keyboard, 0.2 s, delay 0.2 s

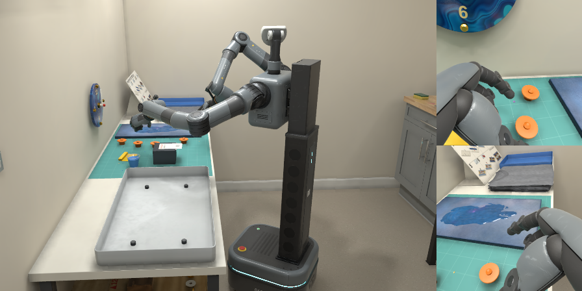R -108 594 2100, -68 73 -8, -3 9 100, 71, tips 17 -13 122, 29 105 124, 6 44 75, -13 41 67. L -408 628 2016, -3 73 69, 99 -9 14, 43, tips 17 -5 124, 27 -87 125, 6 -44 75, -13 -40 67. Base. Camera 764, 0 34 94, 100 0 0

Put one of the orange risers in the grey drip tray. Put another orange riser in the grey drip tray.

R> a13 f21 w9 x14 thumb 0 10 2 index -1 -15 2 L> a9 f15 w9 x7 thumb 0 -7 0 index -1 7 0 middle 0 0 -1
